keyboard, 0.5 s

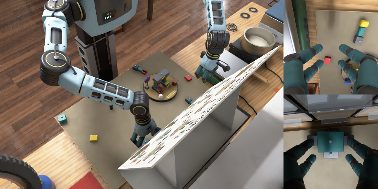R 44 876 388, 17 96 -21, -79 0 -61, 63, tips 19 -40 131, 19 40 131, -19 40 131, -19 -40 131. L 312 811 691, 0 100 0, -72 0 -70, 31, tips 19 24 131, 19 -24 131, -19 -23 131, -19 23 131. Base. Camera 1796, 2 81 58, 100 -2 0

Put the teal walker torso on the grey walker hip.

R> f2 x30 thumb 0 15 -1 index 0 -18 -1 middle 0 -17 -1 ring 0 17 -1 L> x1
